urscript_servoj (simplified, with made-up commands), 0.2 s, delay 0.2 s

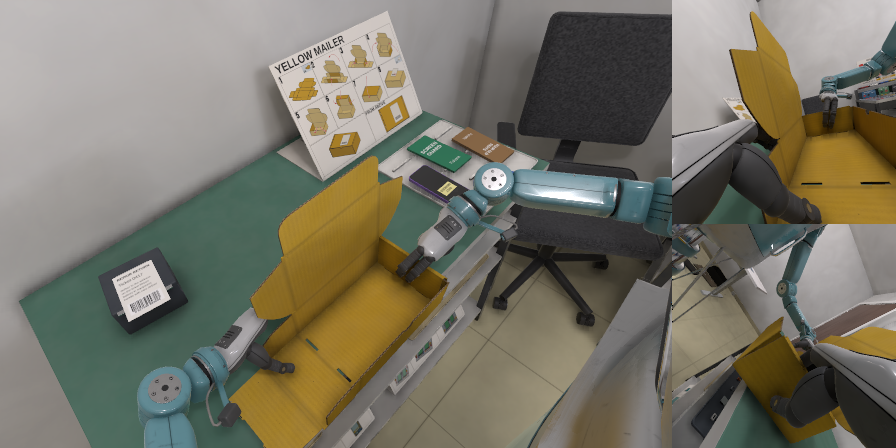R joints 18 57 -26 103 112 -53 -92, 427 -225 834, 30 35 -89, -3 93 36, 8, tips 16 38 122, 21 61 124, 4 62 124. L joints 40 18 -32 71 99 -64 -48, 496 27 838, -25 -63 -74, -49 74 -46, 91, tips 21 4 124, 21 -98 126, 4 -104 126. Torso joints 282. Base. Camera 179 178 1471, 52 -45 -73, -71 -71 -6
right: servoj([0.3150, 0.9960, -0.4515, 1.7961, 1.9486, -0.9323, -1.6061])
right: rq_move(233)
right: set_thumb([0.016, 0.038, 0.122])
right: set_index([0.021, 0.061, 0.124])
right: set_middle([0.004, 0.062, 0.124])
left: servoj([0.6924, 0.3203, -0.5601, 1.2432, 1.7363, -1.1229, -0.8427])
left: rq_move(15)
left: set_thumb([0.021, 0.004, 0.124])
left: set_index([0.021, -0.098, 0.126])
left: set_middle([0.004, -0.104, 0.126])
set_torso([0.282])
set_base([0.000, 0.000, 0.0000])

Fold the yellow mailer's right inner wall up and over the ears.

right: servoj([0.4511, 1.0293, -0.5151, 1.8469, 1.8686, -0.9964, -1.4081])
right: rq_move(222)
right: set_thumb([0.016, 0.036, 0.122])
right: set_index([0.022, 0.063, 0.125])
right: set_middle([0.004, 0.066, 0.125])
left: servoj([0.6805, 0.3014, -0.5471, 1.1947, 1.7603, -1.1380, -0.9426])
left: rq_move(56)
left: set_thumb([-0.003, 0.002, 0.121])
left: set_index([0.024, -0.088, 0.128])
left: set_middle([0.004, -0.104, 0.125])
